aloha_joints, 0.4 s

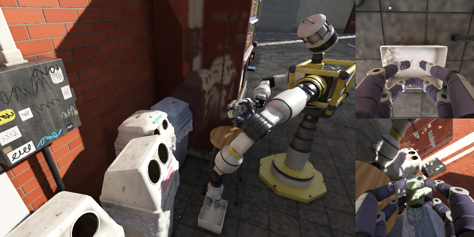R joints 77 -8 -101 103 -22 -29 124, 399 530 741, 11 99 -4, 47 -2 88, 52, tips 30 -38 234, 29 40 234, -29 39 234, -29 -37 234. L joints 29 89 -93 89 90 -23 115, 236 901 137, 0 0 -100, 43 -90 0, 24, tips 30 25 234, 29 -25 233, -29 -11 230, -29 9 230. Torso joints 336. Camera -320 1735 1440, 66 -57 -48, -66 -75 -1
[0.514, 1.548, -1.630, 1.549, 1.572, -0.396, 2.014, 0.12, 0.030, 0.025, 0.234, 0.029, -0.025, 0.233, -0.029, -0.011, 0.230, -0.029, 0.009, 0.230, 1.340, -0.137, -1.762, 1.790, -0.379, -0.503, 2.157, 0.26, 0.030, -0.038, 0.234, 0.029, 0.040, 0.234, -0.029, 0.039, 0.234, -0.029, -0.037, 0.234, 0.336]

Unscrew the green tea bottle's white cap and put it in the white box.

[0.499, 1.519, -1.634, 1.511, 1.595, -0.376, 2.000, 0.04, 0.030, 0.002, 0.224, 0.028, 0.007, 0.219, -0.029, 0.010, 0.220, -0.029, -0.012, 0.219, 1.340, -0.137, -1.761, 1.789, -0.379, -0.502, 2.158, 0.18, 0.030, -0.020, 0.228, 0.029, 0.017, 0.227, -0.029, 0.017, 0.229, -0.029, -0.015, 0.228, 0.336]
